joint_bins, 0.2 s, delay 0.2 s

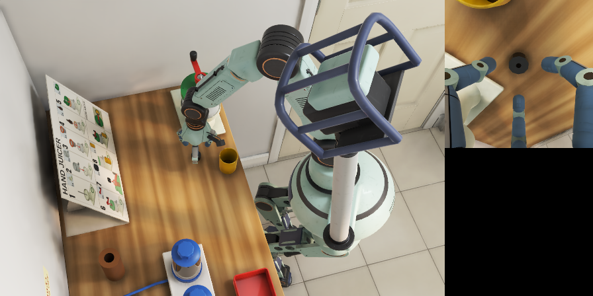R joints -2 15 124 0 30 -41, 367 14 60, 0 0 -100, 73 68 0, 64, tips 0 -40 146, 35 20 147, -34 20 146. Torso joints 186. Base. Camera 113 863 1570, 10 -50 -86, -97 -26 4

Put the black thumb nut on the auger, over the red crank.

128 136 128 128 120 128 100 128 131 128 124 126 128 132 126 128 128 128 128 128
